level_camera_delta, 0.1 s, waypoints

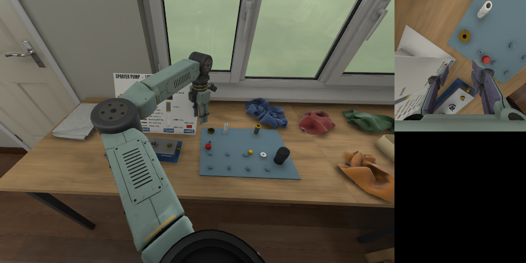R 10 458 579, 0 100 -1, 54 0 -84, 51. Base. Camera 1321, 0 69 72, 100 0 0

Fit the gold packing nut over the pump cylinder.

R560525523500502500500 B500500500
